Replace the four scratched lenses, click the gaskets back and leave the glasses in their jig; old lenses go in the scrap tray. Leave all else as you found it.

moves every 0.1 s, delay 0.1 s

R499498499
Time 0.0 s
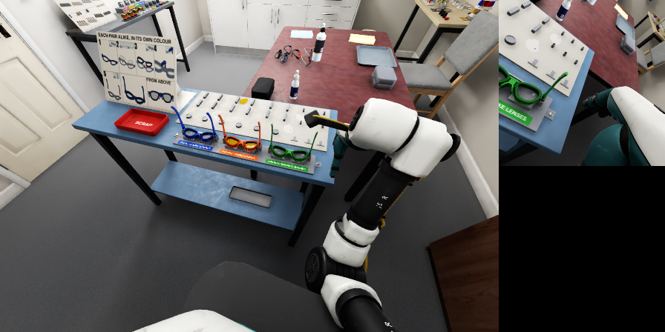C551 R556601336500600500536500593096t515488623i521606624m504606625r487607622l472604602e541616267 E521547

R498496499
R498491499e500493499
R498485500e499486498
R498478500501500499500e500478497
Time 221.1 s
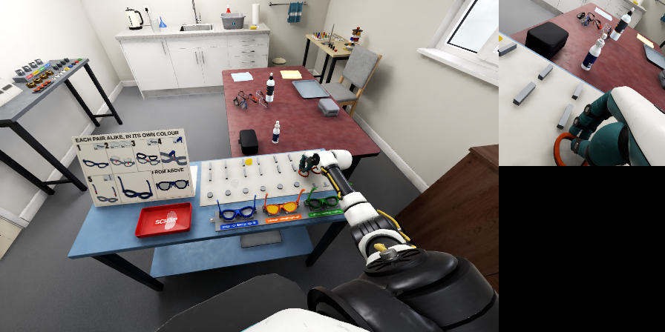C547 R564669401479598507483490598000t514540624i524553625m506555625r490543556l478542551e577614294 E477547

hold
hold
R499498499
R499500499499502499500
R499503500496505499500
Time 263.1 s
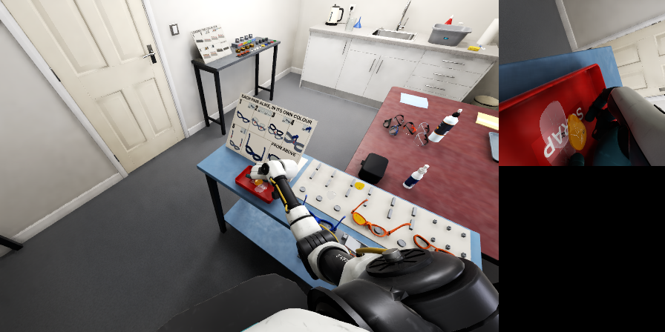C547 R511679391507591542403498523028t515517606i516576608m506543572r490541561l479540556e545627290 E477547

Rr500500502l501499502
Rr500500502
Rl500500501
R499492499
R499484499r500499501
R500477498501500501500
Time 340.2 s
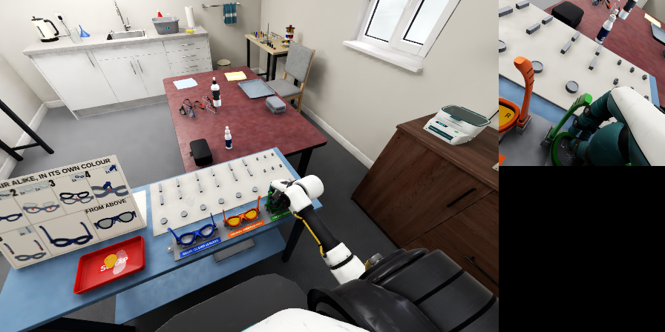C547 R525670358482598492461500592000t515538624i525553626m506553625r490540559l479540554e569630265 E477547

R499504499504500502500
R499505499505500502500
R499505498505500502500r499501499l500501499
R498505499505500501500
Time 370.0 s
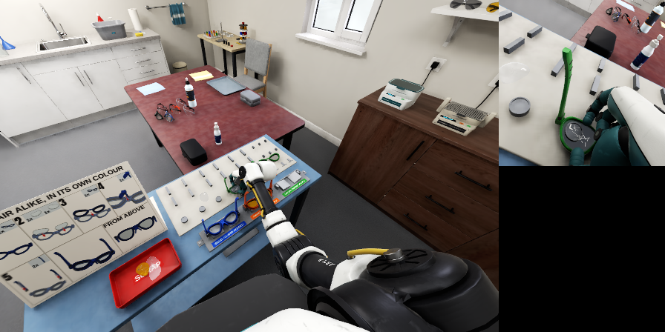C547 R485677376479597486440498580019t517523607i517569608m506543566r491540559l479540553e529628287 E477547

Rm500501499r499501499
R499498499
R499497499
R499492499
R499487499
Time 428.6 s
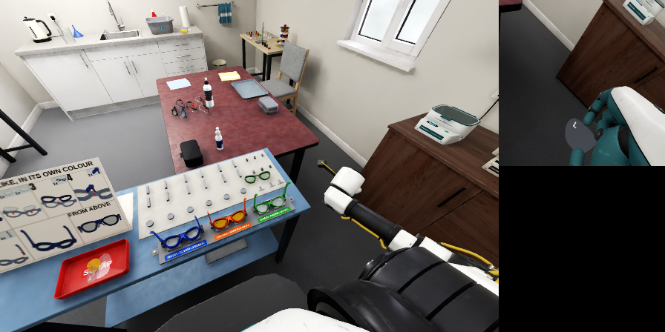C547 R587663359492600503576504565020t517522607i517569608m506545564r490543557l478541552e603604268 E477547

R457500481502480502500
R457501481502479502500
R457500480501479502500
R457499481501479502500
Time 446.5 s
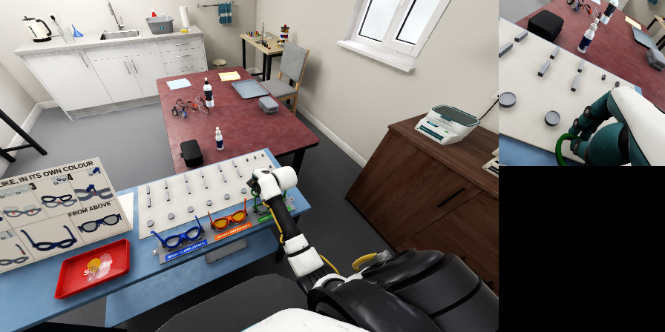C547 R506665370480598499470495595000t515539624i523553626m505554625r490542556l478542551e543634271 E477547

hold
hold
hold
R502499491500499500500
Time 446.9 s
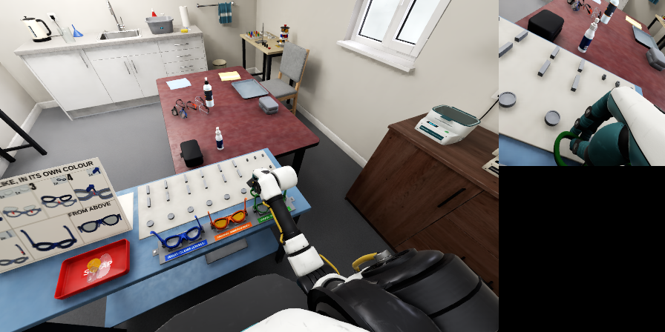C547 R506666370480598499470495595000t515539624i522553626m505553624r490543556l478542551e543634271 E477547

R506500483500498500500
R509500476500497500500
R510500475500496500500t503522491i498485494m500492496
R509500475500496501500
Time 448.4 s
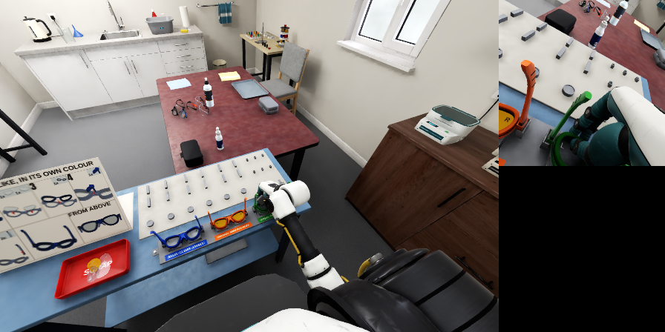C547 R512669355479598498463494593000t515539624i523553626m506554625r490543556l478542551e555635259 E477547

hold
Rt502522491
hold
hold
R499500499500501500500
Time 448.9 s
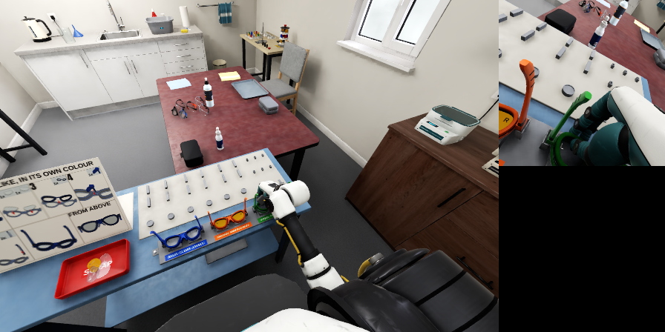C547 R512669356479598498463494593000t515539624i523553626m506554625r490543556l478542551e554635259 E477547

R499501499500502501500
R500503499500502502500
R500504499500502502500
R500504500
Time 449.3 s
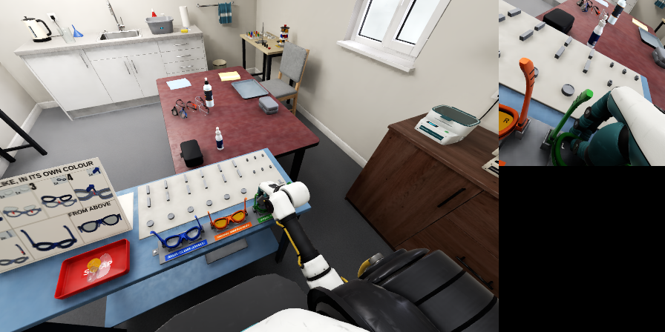C547 R512670356478598498465494594000t515539624i523553626m506554625r490543556l478542551e555635258 E477547

R499499500500500500500
hold
hold
hold
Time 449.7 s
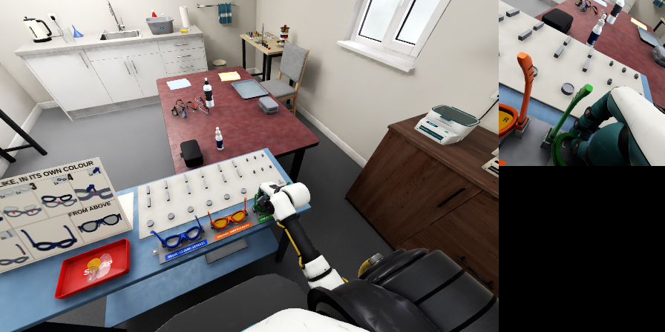C547 R512670356477597498466494594000t515539624i523553626m506554625r490543556l478542551e555635258 E477547

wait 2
Rt502521491m500493496
Rt501510497i499493498m500496499
Rt500499500i500501500m499500500
Rt500497500i500502500m499502500
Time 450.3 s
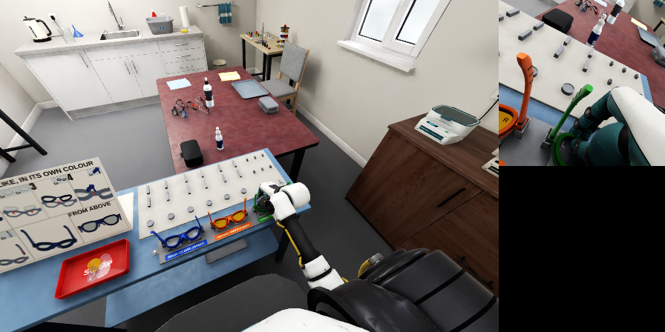C547 R512670356477597498466494594000t515539624i523553626m506554625r490543556l478542551e555635258 E477547

R499499499t500496500i500507501m500504500
Rt500494500i500510499m501507500r500498502l500499502
Rt501494500i500511498m501505500r500499504l500499503
Rt501494500i501507498r500497505l501498506
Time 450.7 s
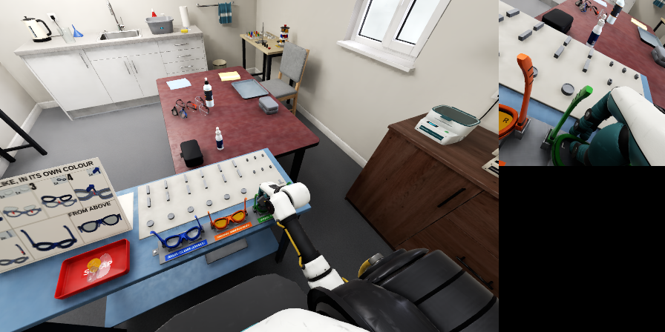C547 R512670355477597498466494594008t514535624i523557627m506558625r490543556l478542551e555635258 E477547

Rt501495500i501502499r500499506l501499503
R499496500500501500500l500500502
R499492500i500498500r500500504l500500502
R499490500500502499500t500501500r500500502
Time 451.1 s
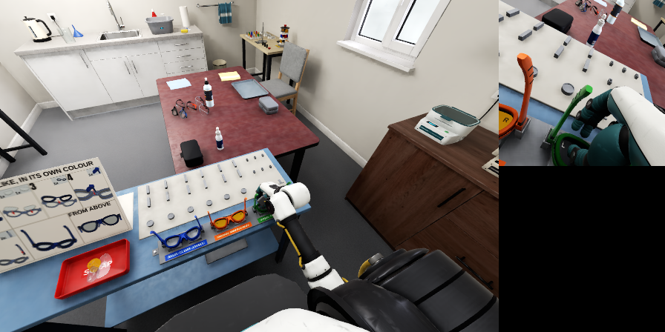C547 R512670355477597498466494594017t515529624i524562625m506561625r490540563l478540556e555635258 E477547

R499492501500503498500t500503500r500500502
R498495500500503498500l500500502
R498497500
hold
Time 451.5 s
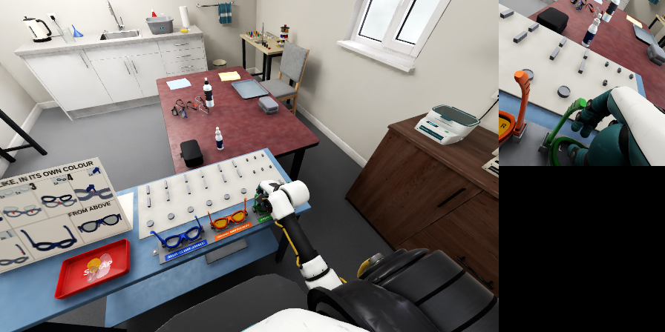C547 R512667356479598499469494595015t516531624i524561625m506561625r490540565l478540558e553635258 E477547

Rt499499500m500499500l501499501
Rt499503500i500496500m500496500
hold
Ri500496500m500495500
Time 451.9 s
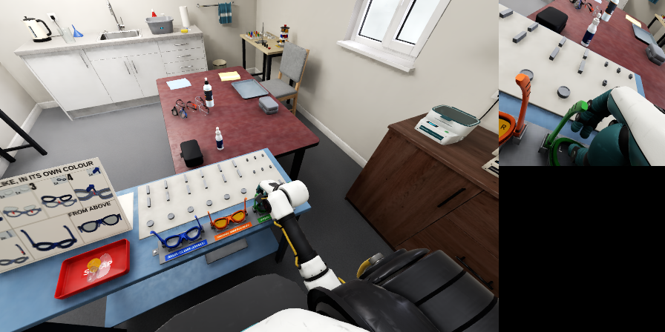C547 R512667356479598499470494595011t515532624i524559625m506559625r490540566l479539560e553635258 E477547

Rt500503500i500496500m500495500
Rt500503500i500496500m500495500
Rt500503500i500495500m500495500
Rt500503500i500495500
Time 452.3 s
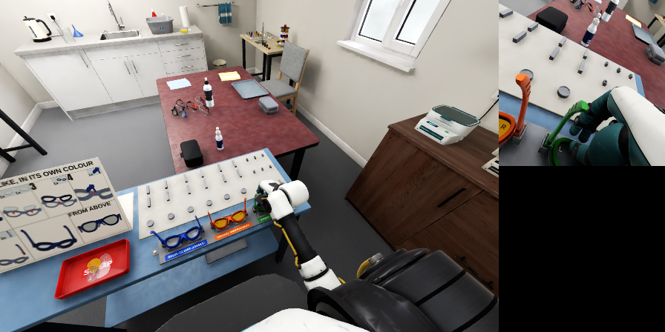C547 R512667356479598499470494595002t515536624i524554625m506553625r490540566l479539560e553635258 E477547

Rt500503500
Rt500503501i500498500
Rt500504500
Rt500504500
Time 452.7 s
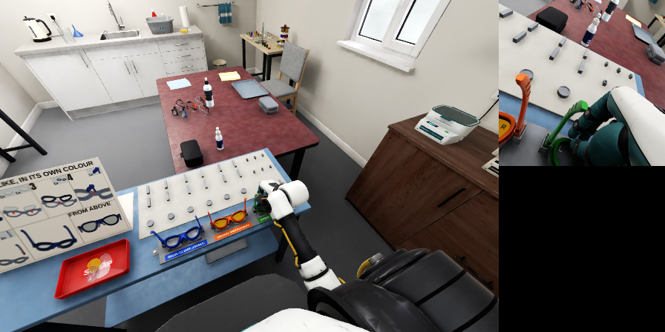C547 R512667356479598499470494595000t515539625i524551626m506551625r490540566l479539560e553635258 E477547

Rt501505498i499497499m500497499l500500499
Rt501511496i498494498m499494497r500500497l500500498
Rt502517493i497491496m499492495l501500497
Rt502519492i497491496m499491495r500500497
R499500500r500500497l501501497
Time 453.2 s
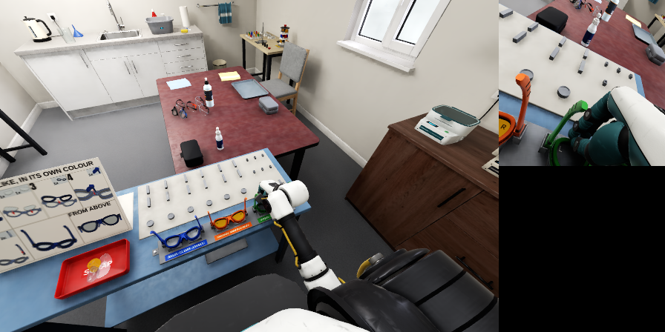C547 R512667356479598499470494595000t515542624i523549625m506549625r490540564l479539558e553635258 E477547

R500501500500499499500r500500497
R500502499i498491496r500500497l500500498
R499503499r500500497l500500498
R499504499l500500498
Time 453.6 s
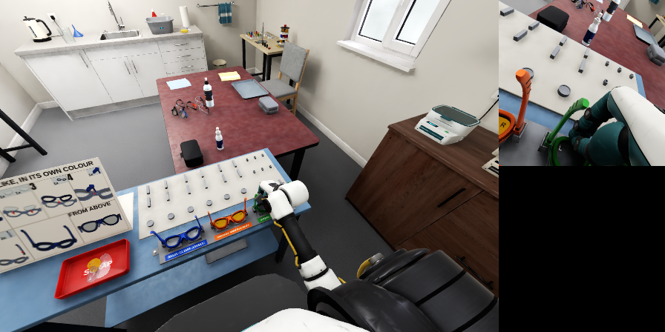C547 R512668356480598499469495595000t515543623i523550625m506549624r490540561l479540555e553635258 E477547

R499505499r500501498l500501498
R499505499l500501498
Rr499501498
R499499500500500500500r499501499l500501499
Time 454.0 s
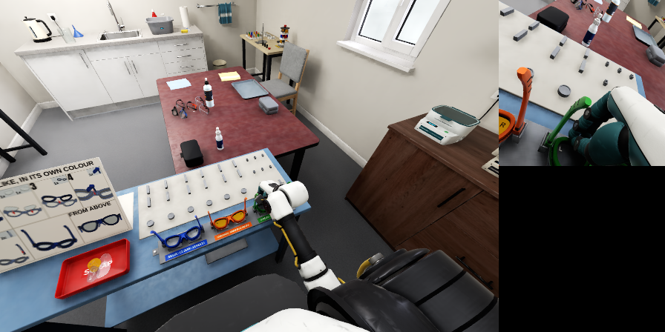C547 R512668356480598500469494595000t515543624i523549625m506548623r491541558l479540552e552635258 E477547

R499499499499500500500
Rr500502499
hold
hold
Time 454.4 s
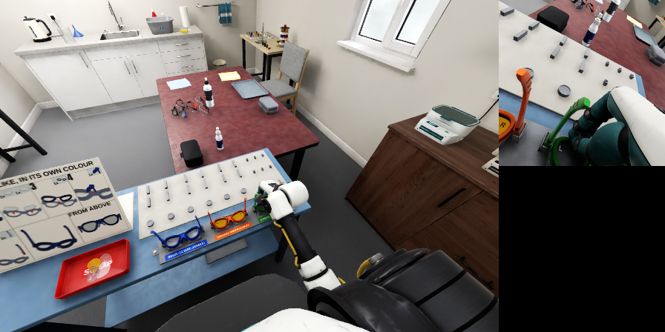C547 R512668356480598499469494595000t515543623i523549625m506548624r490542557l478541551e552635258 E477547

hold
R499498499499499499500
R499497499499497498500
R499497500499495497500
R499497500498492496500
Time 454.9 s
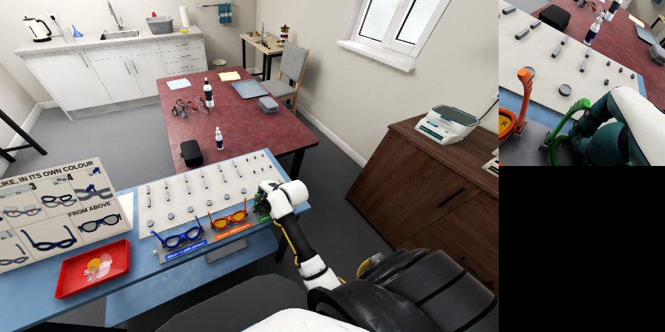C547 R512668356481598498467496594000t515543623i523549625m506549624r490543556l478541551e552635259 E477547

R499498500498492496500
R499498500498494497500t502517493m499493496
R499499500t501510496i499497498m499498498r500499502l500500501
R499498500500499499500t500497499i501509501m500507500r500499504l500499503
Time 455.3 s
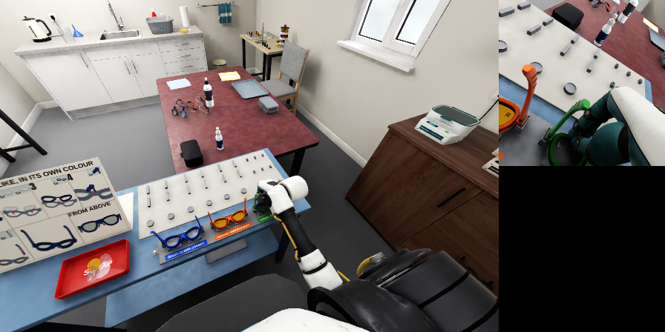C547 R513667355486599494458500591000t515543623i523549625m506549624r490543556l478541551e553635262 E477547

Rt500488501i501510500m500514501r500497507l500499505
Rt500487501i500513501r500498507l500499504
R499499500i500507500m500508501r500499505
Rr500500502l500500502
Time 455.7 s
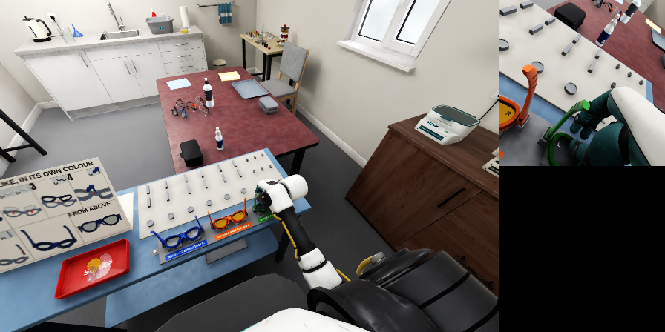C547 R513667356487599494457500590006t515537623i524558625m506558625r490540562l478540555e552635262 E477547

Rr500500502
hold
Rl501500501
Rl501499502
Rl500500501
Rl500499501
hold
R499500499500500502500
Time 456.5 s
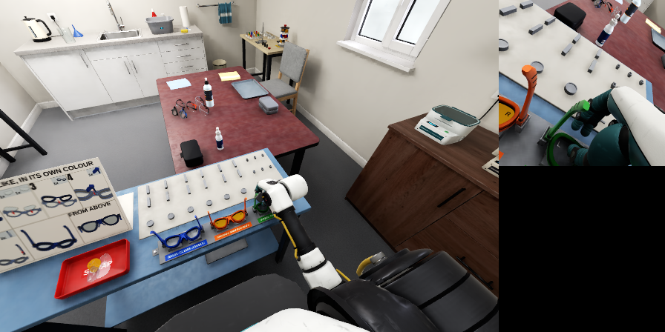C547 R513667356487599494457500590017t515531624i524563625m506563625r490540566l478539559e552635262 E477547

R499501498501501504500
R499503498501502504500
R499503498501502503500
R499503499
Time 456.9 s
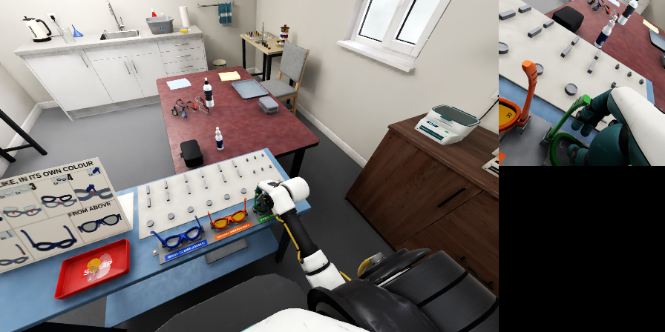C547 R512668355483598495459498591017t515531624i524563625m506563625r490540566l478539559e554635261 E477547

R499502499
R499501500
R499502500
hold
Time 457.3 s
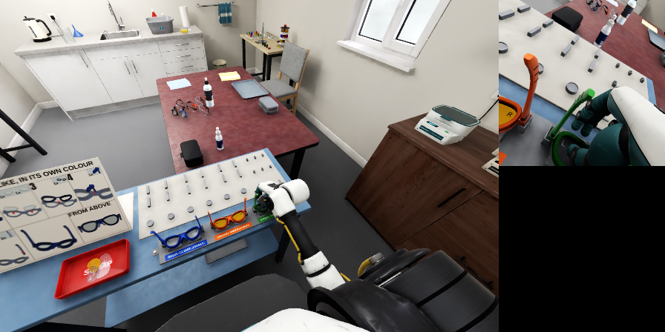C547 R512670355482598495459497591017t515531624i524563625m506563625r490540566l478539559e554635260 E477547

hold
R499499499
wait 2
Rt500503501i500495500m500495500
hold
Rt500504500i500494500m500495500
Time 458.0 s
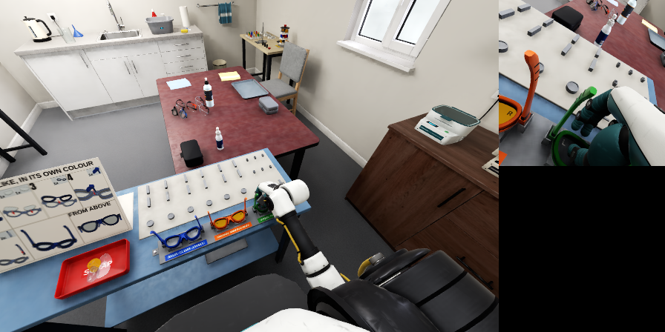C547 R512670355482598495459497591016t515531624i524562626m506562625r490540566l478539559e554635260 E477547

R499500500t500506500i500494500m500495500
Rt500506500i500494500m500495500
Rt500506500i499499500m500494500
Rt500508499m500497499
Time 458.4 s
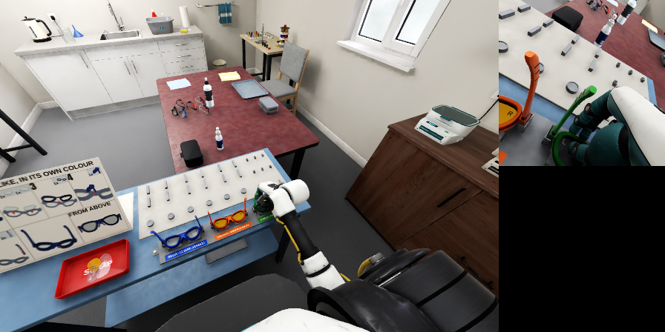C547 R512670355482598495459497591005t515535625i524555626m506556626r490540566l478539559e554635260 E477547

Rt500507498i499496499m500497498
Rt501514494i499491497m499493496r500501498l501500498
Rt502522490i498487495m499489494r500500497
Rt503524490i497487495m499488493r500500497l501501497
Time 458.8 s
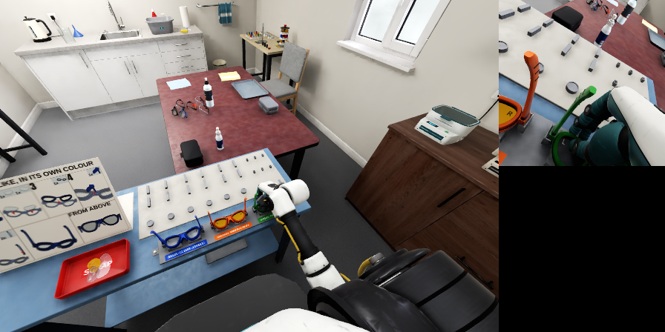C547 R512670355482598495459497591001t515538625i524554626m506555626r490540566l479539559e554635260 E477547

Rt503523491r500500497
Ri496488495r500500497l501500498
Rm499489494r500500497l500500498
hold
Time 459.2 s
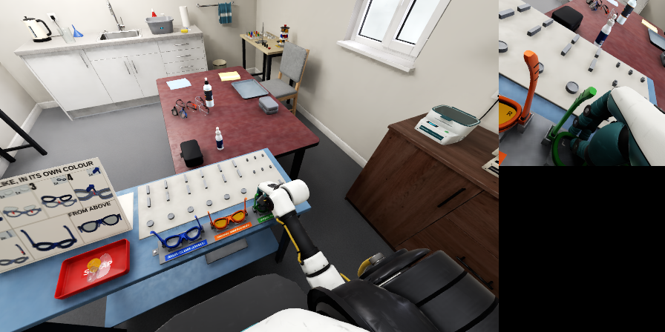C547 R512670355482598495459497591000t515539624i524553626m506554625r490540562l479540556e554635260 E477547

Rr500500497l500500498
R499495499
R499491499r500501497l500501498
R499492500
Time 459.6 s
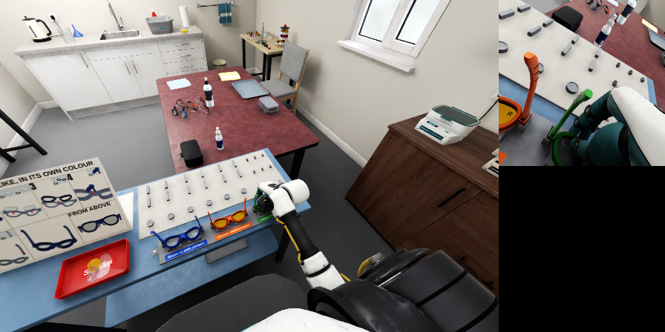C547 R512669355482598495459497591000t515539624i524553626m507554625r491540559l479540553e554635260 E477547

R499495500
Rr499501499l500501499
hold
hold
R500499500499503501500r500502499
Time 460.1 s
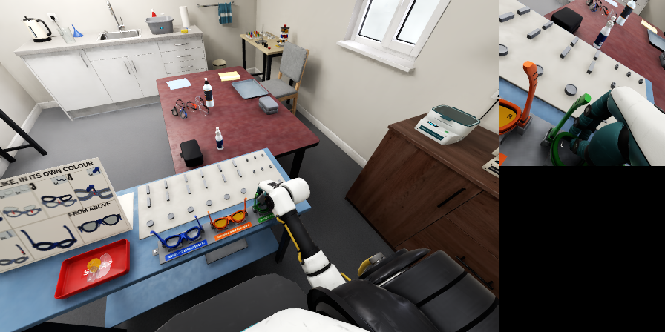C547 R512668355482598495459497591000t515539624i524553626m507554625r490541557l478541552e555635261 E477547

R501499501499506503500
R501500501499507503500
R501500501499506502500
hold
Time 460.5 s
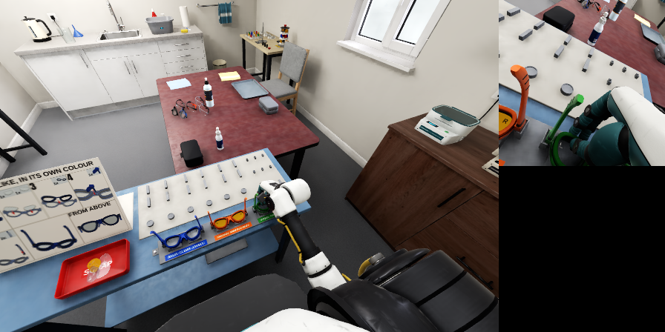C547 R513668356478598495466497594000t515539624i524553626m507554625r490543556l478542551e555635260 E477547

hold
R499499500500500500500
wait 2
R499499499
R499501499
R499503500500500501500
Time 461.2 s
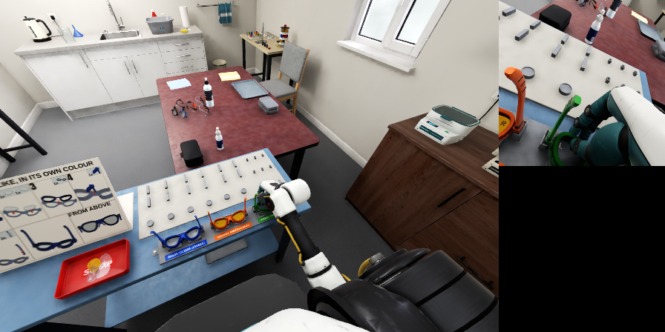C547 R513668356478597495468497595000t515539624i524553626m507554625r490543556l478542551e555635260 E477547

R499504500
R499504500
R499504499
R499503499
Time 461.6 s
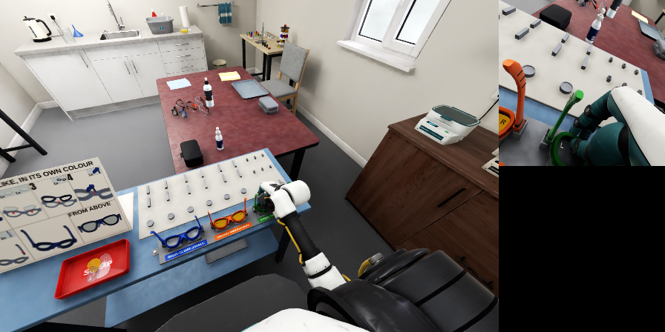C547 R513670356477597495468497595000t515539624i524553626m507554625r490543556l478542551e555635260 E477547

R499499499
Ri497487494m499490495
R499499500
hold
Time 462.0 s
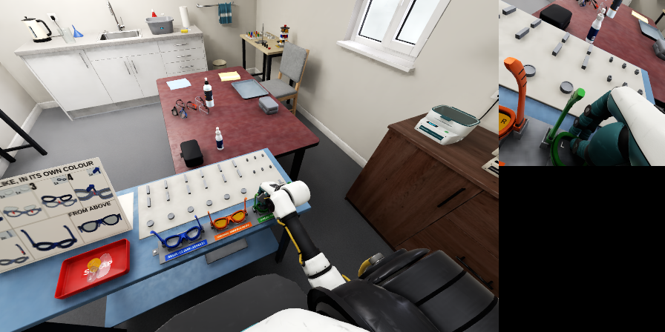C547 R513670356477597495468497595000t515539624i524553626m507554625r490543556l478542551e555635260 E477547

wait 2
Rt502514495i498492497m499494497
Rt500502499i500499499m500499499
Rt500498500i500502500m500502500
Rt500496500i500504500m500504500
Rt500493500i500507500m500506500r500499501l500499501
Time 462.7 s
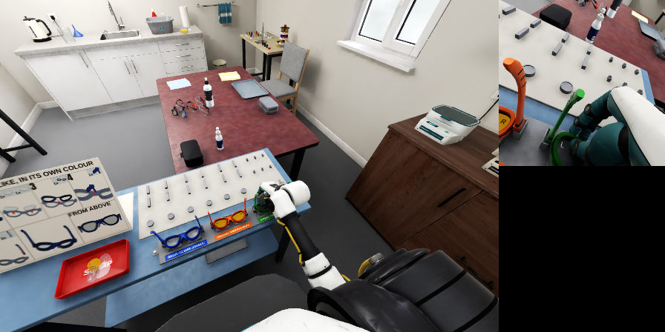C547 R513670356477597495468497595002t515538624i524555626m507555625r490543556l478542551e555635260 E477547

Rt500493500i500506500m500506500r500500503l500499504
Rt500494500i500504500m499503500r500499504l500499503
Rt500495500i500501500r500497504l501499506
R499497499r500498505l501499504
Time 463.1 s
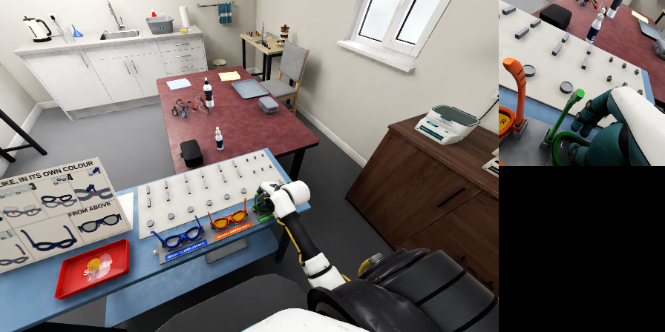C547 R513670356477597495468497595014t515533624i524561626m507561625r490542558l478541554e555635260 E477547

R499493499501500499500r500499505l501499504
R498490500t500501500
R497491500503500497500t500503500r500500502
R497494500503500497500r500500501
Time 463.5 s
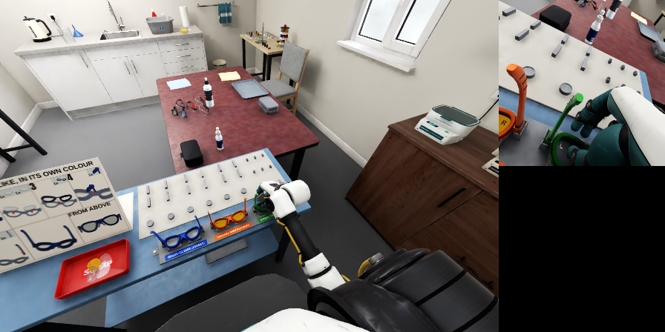C547 R513669356477597496468497595018t515529624i524562626m506561625r490540564l479539559e555635259 E477547

Rr500500501
hold
Rt500502500i500496500m500497500
Rt500504500i500494500m500496500
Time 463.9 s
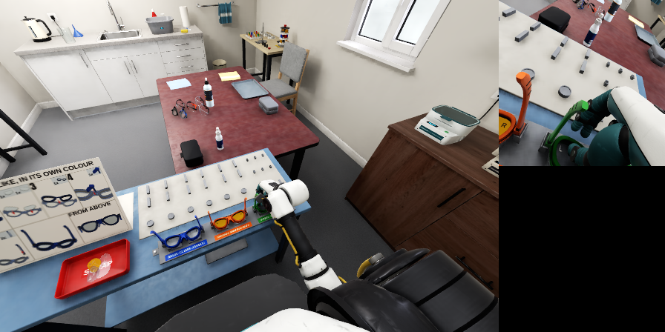C547 R512667356480598498468495595015t515532624i524562626m506561625r490540566l479539559e553635259 E477547

Ri500494500m500495500
Rt500504500i500494499m500495500
Rt500504500i500494499m500495500
Ri500495500m500495500
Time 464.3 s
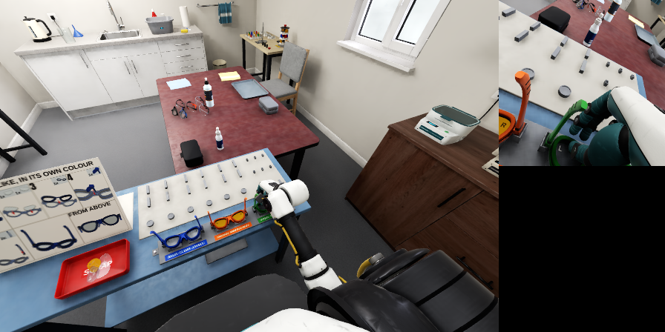C547 R512667356480598498468495595006t515535624i524556626m506557625r490540566l479539559e553635259 E477547

Rt500504500m500496500
Rt499504500
Rt499504500
Rt500503499i499498499m500498499
